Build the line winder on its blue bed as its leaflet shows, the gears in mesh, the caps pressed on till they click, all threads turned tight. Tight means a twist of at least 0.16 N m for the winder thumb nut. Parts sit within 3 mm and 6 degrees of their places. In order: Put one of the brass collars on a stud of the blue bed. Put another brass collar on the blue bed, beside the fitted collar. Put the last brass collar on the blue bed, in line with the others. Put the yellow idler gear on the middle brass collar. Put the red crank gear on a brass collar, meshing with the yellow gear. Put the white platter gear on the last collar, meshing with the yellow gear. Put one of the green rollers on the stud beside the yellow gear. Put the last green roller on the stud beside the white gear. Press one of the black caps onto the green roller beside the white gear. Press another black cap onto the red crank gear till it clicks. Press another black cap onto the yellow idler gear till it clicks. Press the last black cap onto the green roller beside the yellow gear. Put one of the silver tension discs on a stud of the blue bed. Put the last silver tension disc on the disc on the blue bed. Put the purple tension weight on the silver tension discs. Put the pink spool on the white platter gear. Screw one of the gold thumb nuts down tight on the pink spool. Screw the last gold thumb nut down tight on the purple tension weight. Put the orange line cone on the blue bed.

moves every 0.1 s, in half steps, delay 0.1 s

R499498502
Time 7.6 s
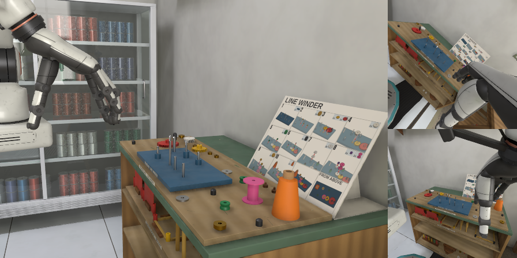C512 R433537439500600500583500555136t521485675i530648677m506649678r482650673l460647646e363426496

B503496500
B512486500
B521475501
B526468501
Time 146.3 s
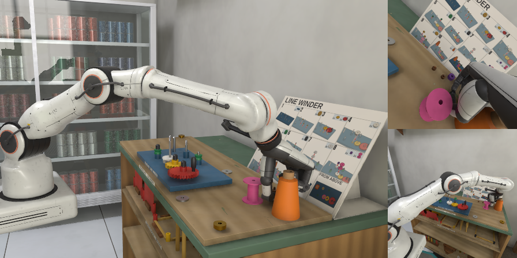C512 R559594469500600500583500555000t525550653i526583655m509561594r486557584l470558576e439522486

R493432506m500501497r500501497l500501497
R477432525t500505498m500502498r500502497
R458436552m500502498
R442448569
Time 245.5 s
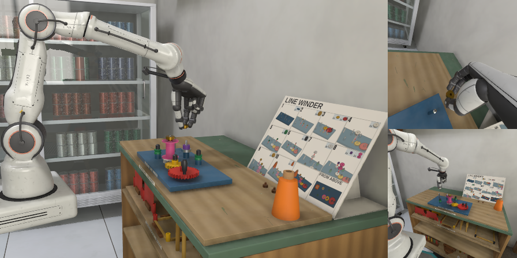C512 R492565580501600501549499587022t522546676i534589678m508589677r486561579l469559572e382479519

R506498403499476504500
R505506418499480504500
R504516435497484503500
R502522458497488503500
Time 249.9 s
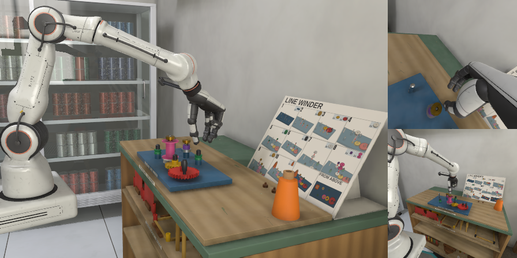C512 R508574560500600500571500571039t521537677i534597678m509597678r486558587l470555579e391481518

R498498499500500500500r500500503l500501504
Rr500500503l501500503
R488498493r500500503
R467498480r500500503
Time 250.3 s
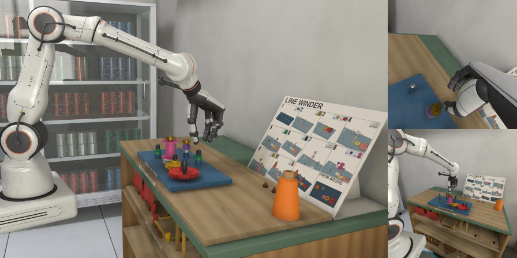C512 R508574560500600500570500571039t521536677i534597678m509597678r486558591l470555584e390481518

R454498475r500499502
R451498483t501499500r500499502
R454500501
R461500521t507497501
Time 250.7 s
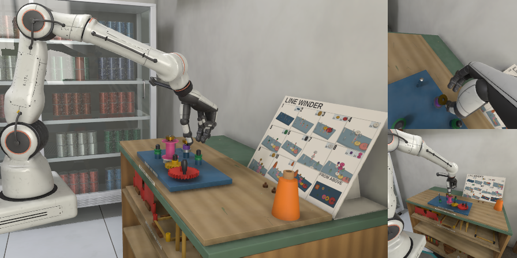C512 R501574556501600500570499571038t516537676i534597678m509597678r486557593l470555585e383479517

R473500535t508501500
R492498542t508505500
R518500546t505508499
R544500546t502508499
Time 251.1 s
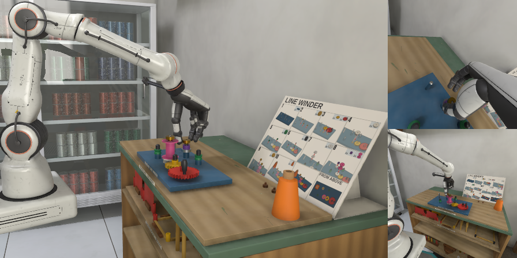C512 R496574563500600500571500571045t525531677i534597678m509597678r486557594l470555585e380479517

R556500516t499506499
R556498467t497502500
R531498439t496499500
R489498446t497498500
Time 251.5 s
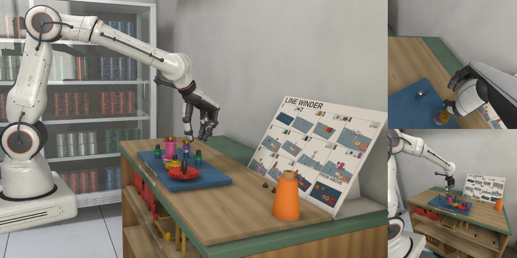C512 R507574562499600499570501571038t524538676i534597678m509597678r486557594l470555585e390481518

R458498470
R449498486
R454500501t503497501
R460500520t507497501
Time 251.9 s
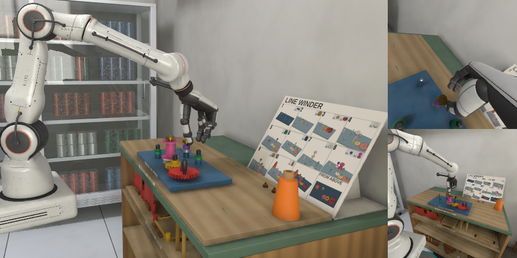C512 R500574556501600500570499571040t516536676i534597678m509597678r486557594l470555585e381479516

R473500535t508501500
R491500544t508505500
R516500547t505508499
R543500548t502509499
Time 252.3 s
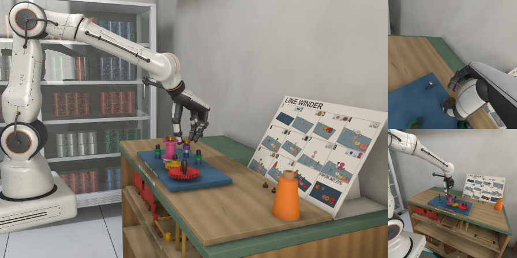C512 R496574563500600500571500571046t525530678i534597678m509597678r486557594l470555585e380479517

R558498517t499508499
R556500467t497502500
R531498439t497499500
R488498450t497498500
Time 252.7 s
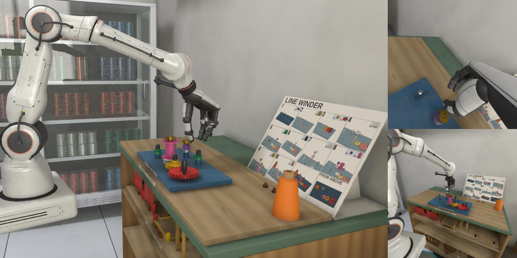C512 R507575562499600499570501571038t524538677i534597678m509597678r486557594l470555585e390481518

R458498470t498498500
R450498484
R454500501t503496501
R460500520t506497501
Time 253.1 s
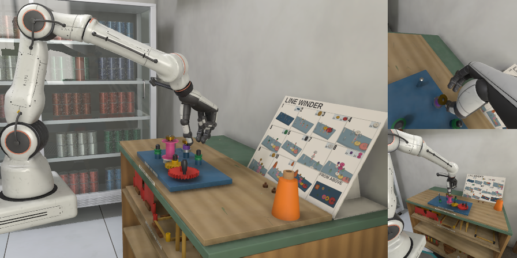C512 R500574556501600500570499571040t516536676i534597678m509597678r486557594l470555585e381479516

R473500536t508500500
R490500546t508504500
R516500547t505508499
R544498546t502509499
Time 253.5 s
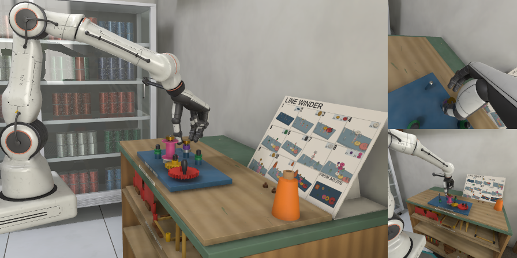C512 R495575562500600500571500571047t523529678i534597678m509597678r486557594l470555585e379479517

R558498517t499507499
R556500467t497502500
R528498440t496499500
R487498447
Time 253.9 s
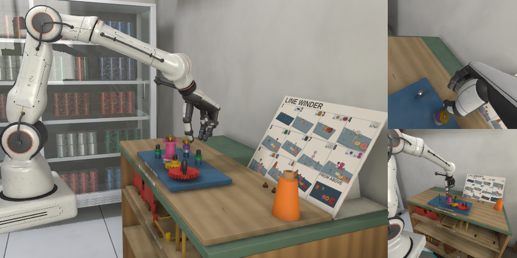C512 R507575562499600499570501571038t524538677i534597678m509597678r486557594l470555585e390481518

R459498468
R452498485
R454500503t503496501
R459500522t506497501
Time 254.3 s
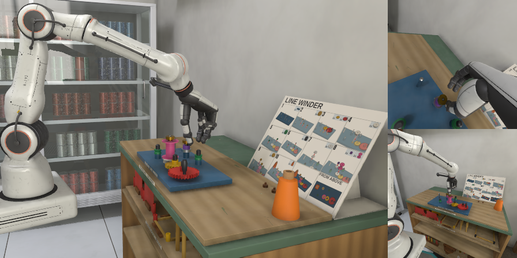C512 R500574556501600500570499571040t516536676i534597678m509597678r486557594l470555585e381479516

R473500536t508500500
R491500544t508505500
R516500545t505508499
R542500545t502510499
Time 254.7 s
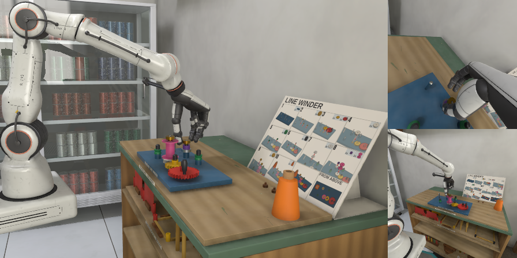C512 R496575563500600500571500571046t525529678i534597678m509597678r486557594l470555585e381479517

R558498517t499508499
R556500467t497504499
R542498448t496499500
R519498469t497497500
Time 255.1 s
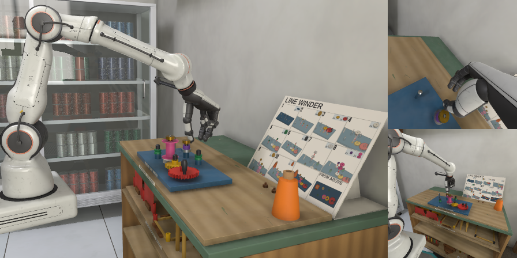C512 R507575562499600499570501571037t524539676i534597678m509597678r486557594l470555585e391481518

R502498494
hold
hold
hold
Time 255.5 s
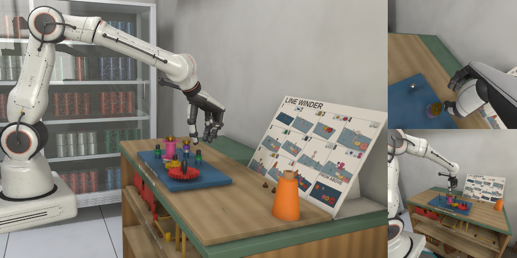C512 R508575560500600500570500571040t522536676i534597678m509597678r486557594l470555585e391481518

hold
R497498501
hold
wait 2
R477498487
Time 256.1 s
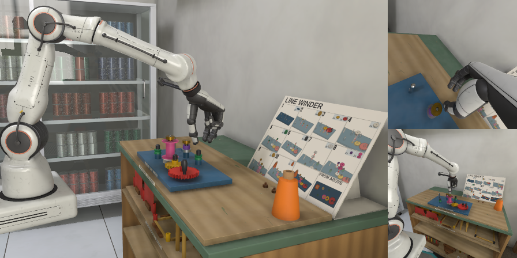C512 R508575560500600500571500571040t522536676i534597678m509597678r486557594l470555585e391481518

R458498475
R451498478
R452500491
R459500512t506496501
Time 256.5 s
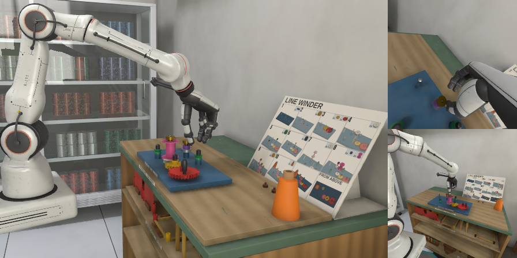C512 R501575556501600500570499571039t516537676i534597678m509597678r486557594l470555585e382479517

R467500530t508499501
R484500541t509503500
R503500546t507507500
R530500544t503509499
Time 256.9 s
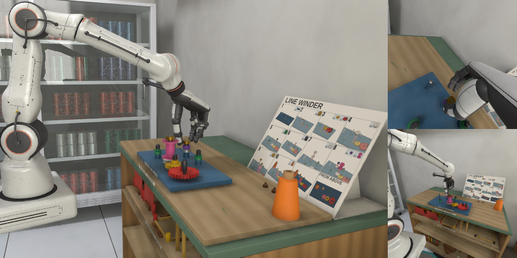C512 R495575561500600500570500571047t523529677i534597678m509597678r486557594l470555585e379479517

R551500533t499507499
R558498491t498503499
R549498448t496499500
R509498441
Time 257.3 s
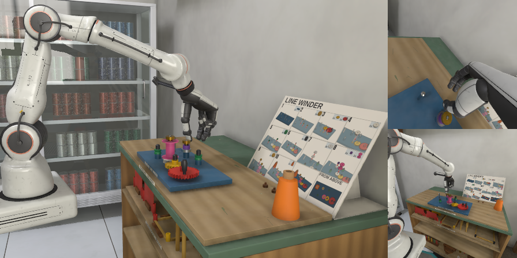C512 R504575566499600499570501571038t525538676i534597678m509597678r486557594l470555585e388481519

R470500456
R451498476t499499500
R451498493t502496501
R456500513
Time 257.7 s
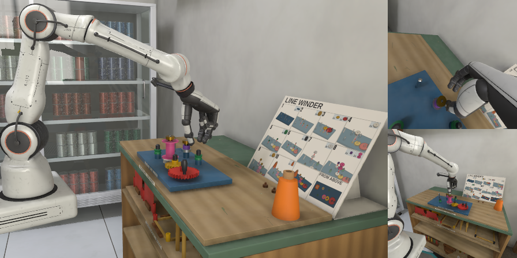C512 R502575556500600500570500571037t517539676i534597678m509597678r486557594l470555585e384480517

R465500529t508499501
R482500540t509503500
R503498546t508507499
R531500547t504509499
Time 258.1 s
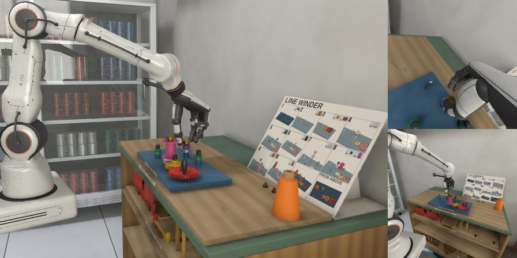C512 R495575562500600500571500571046t524529678i534597678m509597678r486557594l470555585e380479517

R552500536t500508499
R558500491t498504499
R547498448t496500500
R509498439t496498500
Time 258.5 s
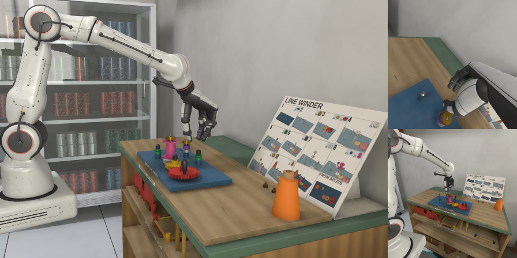C512 R506575564499600499570501571037t525539676i534597678m509597678r486557594l470555585e390481519

R470498458
R452498481t499498500
R451500493
R457500511t506496501
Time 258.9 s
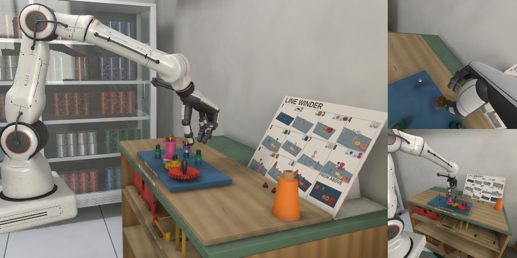C512 R501575556501600500570499571038t515538676i534597678m509597678r486557594l470555585e382479517

R463500528t508498501
R482500540t510503500
R501498546t508507500
R529498546t504509499
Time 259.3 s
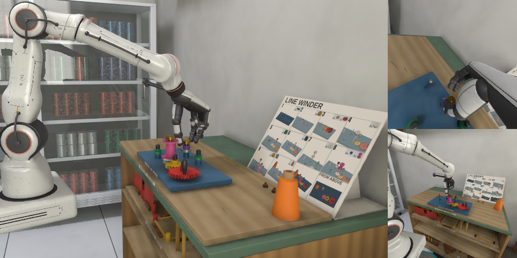C512 R495575560500600500570500571047t522528677i534597678m509597678r486557594l470555585e379479517

R552498538t500508499
R559500493t498504499
R547500448t496500500
R509498439t496498500
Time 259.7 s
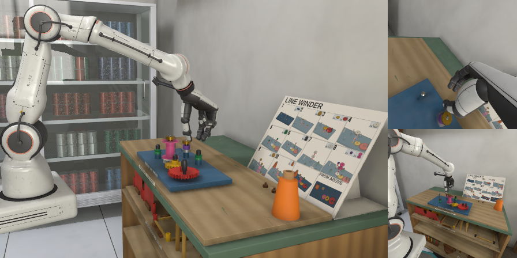C512 R504575566499600499570501571038t525538676i534597678m509597678r486557594l470555585e388481519

R469498460
R452498481
R451500493
R454500512t506496501
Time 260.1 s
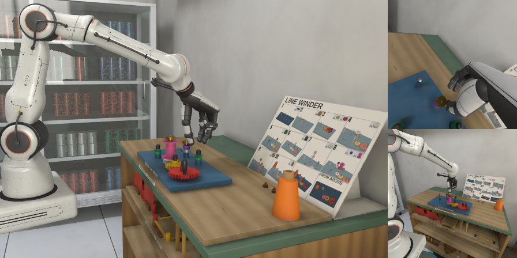C512 R501575556501600500570499571038t515538676i534597678m509597678r486557594l470555585e382479517

R465500529t508499501
R482500540t509503500
R503500546t507507500
R531498547t504509499
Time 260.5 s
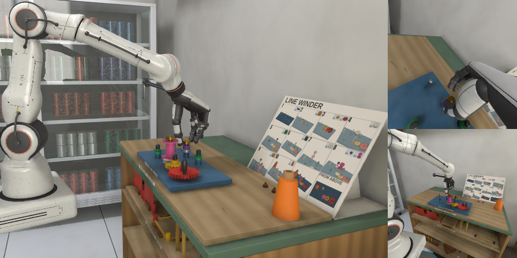C512 R495575562500600500571500571047t523529677i534597678m509597678r486557594l470555585e380479517

R551498535t500508499
R557500493t498504499
R550500449t496500500
R529498454t497498500
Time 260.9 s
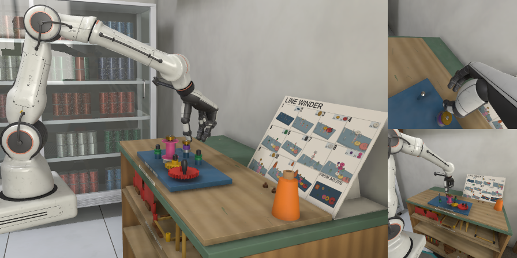C512 R506575564499600499570501571037t524538676i534597678m509597678r486557594l470555585e390481519

Rt498498500
hold
R497498501t499499500
R494498498
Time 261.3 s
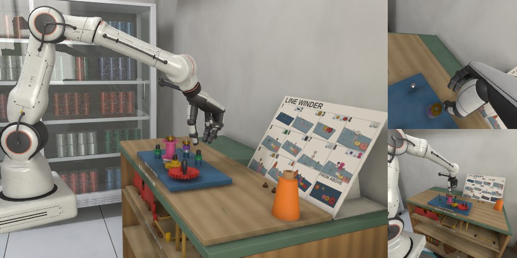C512 R508575560500600500570500571040t522536676i534597678m509597678r486557594l470555585e391481518

R477498487
R460498477
R452498481
R452500491
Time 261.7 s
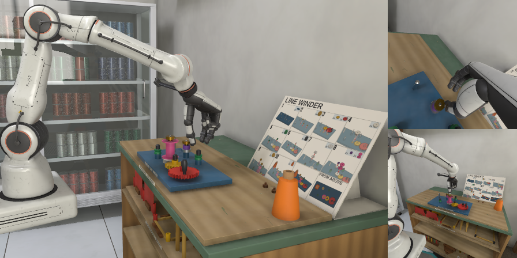C512 R503575557501600500570500571037t518538676i534597678m509597678r486557594l470555585e384480517

R457500511t506497501
R465500527t509500501
R483500538t510504500
R503498546t508507499
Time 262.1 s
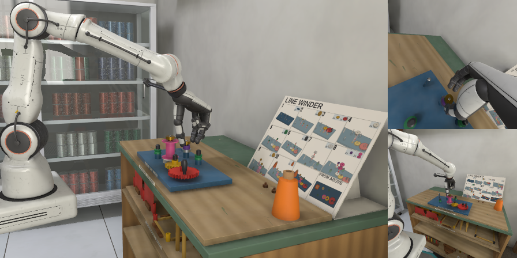C512 R495575559500600500570500571047t520529677i534597678m509597678r486557594l470555585e379479517

R532498545t503509499
R553500534t500506499
R558500491t498503500
R545498447t496499500
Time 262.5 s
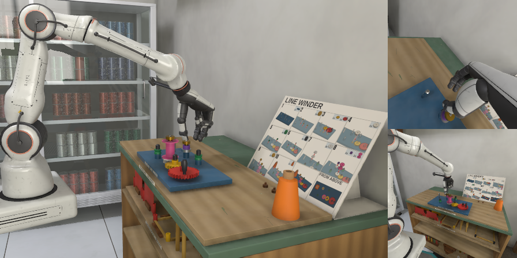C512 R503575568499600499570501571038t526538676i534597678m509597678r486557594l470555585e388481519

R509496439
R470498456
R453498477t499499500
R452500490t501497501
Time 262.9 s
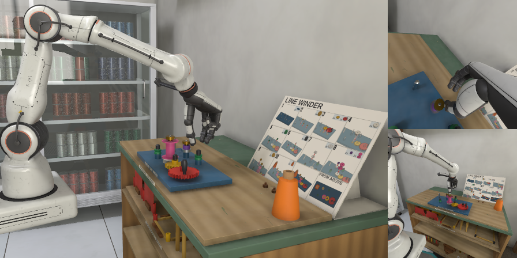C512 R503575557500600500570500571037t519539676i534597678m509597678r486557594l470555585e384480517

R456500508t505496501
R462500526t507498501
R478500539t508501500
R494500543t506505500
